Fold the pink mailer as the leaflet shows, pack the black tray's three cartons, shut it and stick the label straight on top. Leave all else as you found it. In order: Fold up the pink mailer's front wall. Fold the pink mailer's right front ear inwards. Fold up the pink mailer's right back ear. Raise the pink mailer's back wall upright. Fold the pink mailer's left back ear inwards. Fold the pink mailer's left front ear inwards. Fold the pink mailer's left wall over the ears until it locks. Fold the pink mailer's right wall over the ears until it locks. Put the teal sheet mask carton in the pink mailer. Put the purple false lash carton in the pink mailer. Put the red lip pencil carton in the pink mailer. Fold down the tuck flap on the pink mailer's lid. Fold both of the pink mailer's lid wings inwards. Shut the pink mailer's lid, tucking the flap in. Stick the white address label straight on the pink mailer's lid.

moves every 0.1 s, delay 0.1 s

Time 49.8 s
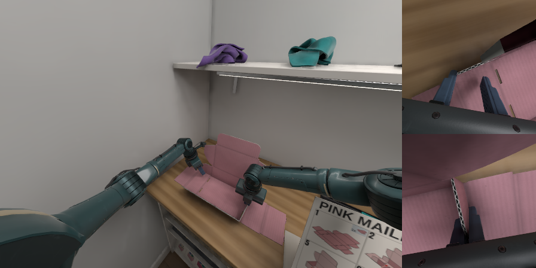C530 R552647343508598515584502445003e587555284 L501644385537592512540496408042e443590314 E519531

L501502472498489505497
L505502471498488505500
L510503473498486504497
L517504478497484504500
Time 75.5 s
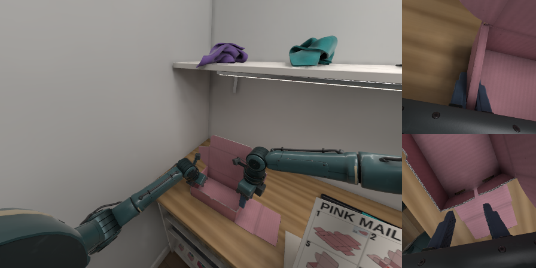C531 R541626328497600501578501563048e594541280 L497645368527587542582502443009e426607294 E519531

R486502482499519501500e499496500 L472501495e473495492
R486503483500519501503 L471501494501501501500
R486504484500519501500 L472501494
R487504484499519501500 L472501495
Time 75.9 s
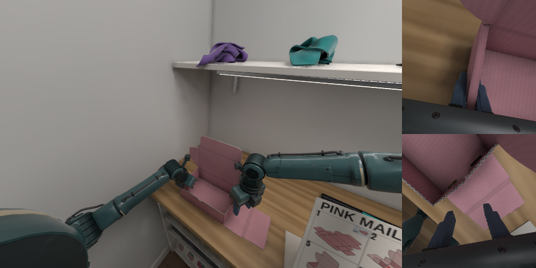C531 R535627320496600501593503538051e593540280 L485645366527587542582502443009e414604290 E519531

R489506485499519501500 L474501496
R492508486500519501503 L477501496501501500500
R495510489500519501500 L481501496
R499511491500519501500e500501500 L485501497
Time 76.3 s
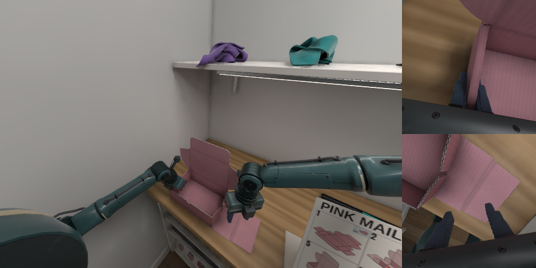C531 R531629313495600502599505510054e593541280 L474645364528587542582502442009e406601286 E519531

R505513494500519501500 L491501499
R510514496500519501503
R513515497499519501500 L500504501
R512515498499518501500 L499507501
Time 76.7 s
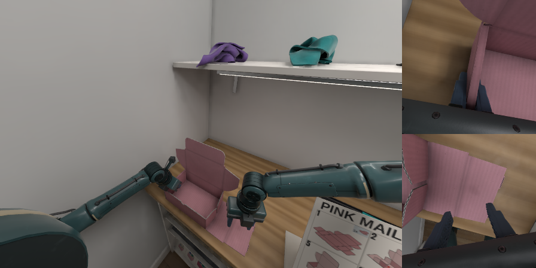C531 R533635311494600503598507481057e595543279 L471645363528587542582502442009e404600285 E519531

R511515499500519500500 L499510501
R511515499500519500503 L499513501
R511515500500518501500
R511515500500517501500e506505496 L498513501
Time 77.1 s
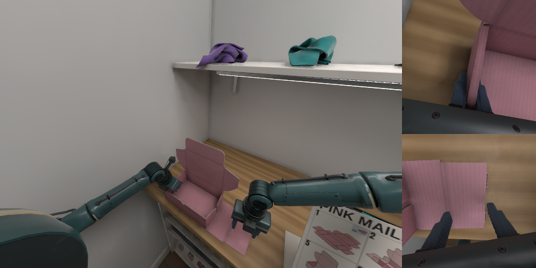C530 R538641311493600505588508454060e598547278 L471645364528586542582502442009e404600286 E519531

R507509500500511500500e503501498
R502503501
hold
hold
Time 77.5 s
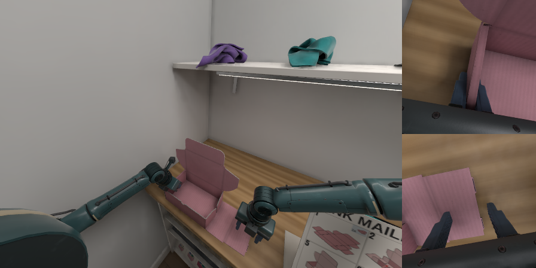C530 R541645310493600506581509442060e599548277 L471645364528586542582502442009e404600286 E519531

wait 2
R499499502
hold
R499500501
R499501501
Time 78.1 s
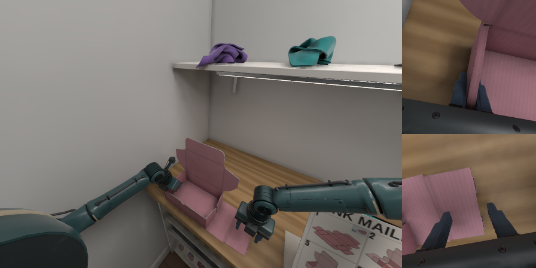C530 R541644310493600506581509443060e599548278 L471645364528586542582502442009e404600286 E519531

hold
hold
R499503502
R498505503
R498507504
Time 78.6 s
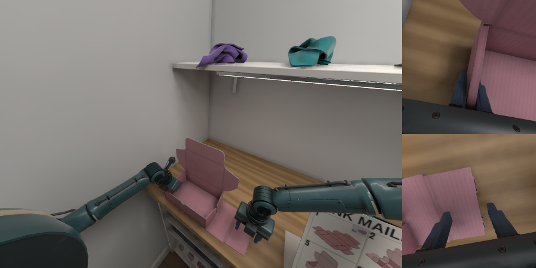C530 R540645311493600506581509443060e598548278 L471645364528586542582502442009e404600286 E519531

R498507504
R498506504
R497505504
R496504505
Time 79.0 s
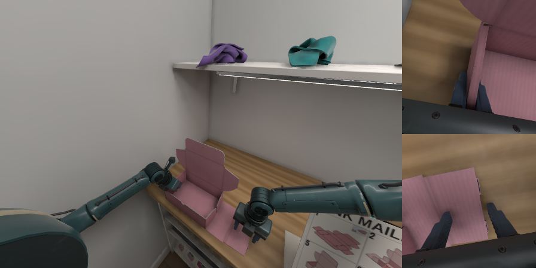C530 R539648312493600505581509443060e597551279 L471645364528586542582502442009e404600285 E519531

R494502505
R493501506
R494500506
R494494506
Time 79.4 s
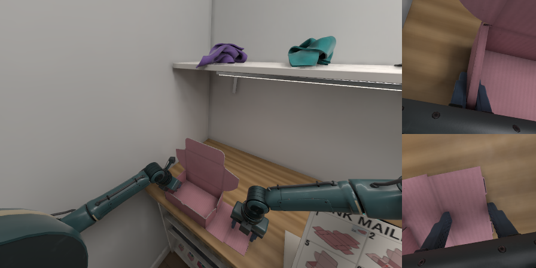C530 R538648313494600505582507443062e595551280 L470645364528586543582502442009e404600286 E519531

R494488505
R494483505 L500513499
R492481506
R488479509e497487503
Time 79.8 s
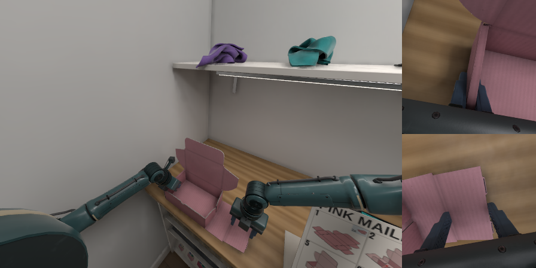C530 R536641314495600505582507443062e595548280 L470645364528586543582502442009e404600286 E519531

R484478511e493487504
R479478515e487490507
R476482518e484493508
R473489520
